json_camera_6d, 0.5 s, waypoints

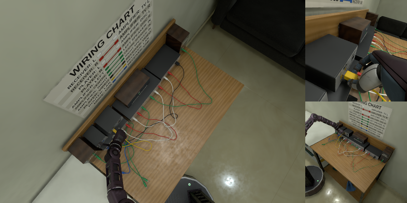R -213 179 1108, -36 -5 93, 60 -78 19, 4, tips 14 27 104, 18 50 106, 6 38 52, -8 36 47, -18 35 43. Base. Camera 1240, 0 -24 -97
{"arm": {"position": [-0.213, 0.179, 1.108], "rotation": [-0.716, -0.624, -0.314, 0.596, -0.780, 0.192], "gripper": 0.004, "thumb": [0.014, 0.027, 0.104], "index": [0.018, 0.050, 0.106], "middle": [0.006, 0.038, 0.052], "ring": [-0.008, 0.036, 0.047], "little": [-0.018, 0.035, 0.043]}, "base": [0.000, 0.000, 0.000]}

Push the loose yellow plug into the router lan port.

{"arm": {"position": [-0.218, 0.177, 1.109], "rotation": [-0.717, -0.621, -0.317, 0.592, -0.782, 0.192], "gripper": 0.000, "thumb": [0.021, 0.052, 0.093], "index": [0.018, 0.025, 0.093], "middle": [0.006, 0.038, 0.053], "ring": [-0.008, 0.036, 0.047], "little": [-0.018, 0.035, 0.044]}, "base": [0.000, 0.000, 0.000]}
